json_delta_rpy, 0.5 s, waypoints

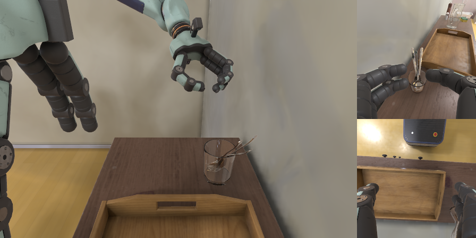R 528 -65 266, 0 0 -100, 0 100 0, 152, tips 0 -92 177, 15 90 178, -15 90 178. L 753 266 225, 35 -77 -53, -90 -43 5, 32, tips 0 28 159, 15 -27 160, -15 -26 160. Camera 664 -271 423, 2 88 -47, 100 -2 1

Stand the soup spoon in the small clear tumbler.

{"right": {"position": {"x": 0.1, "y": -0.3, "z": 0.0}}, "left": {"position": {"x": -2.8, "y": 5.6, "z": 9.4}, "rotation": {"roll": -0.1, "pitch": 0.1, "yaw": -0.2}, "thumb": {"thumb_x": 0.0, "thumb_y": 0.1, "thumb_z": 0.5}, "index": {"index_x": 0.0, "index_y": 0.7, "index_z": -0.1}, "middle": {"middle_x": 0.0, "middle_y": 0.2, "middle_z": -0.1}}}
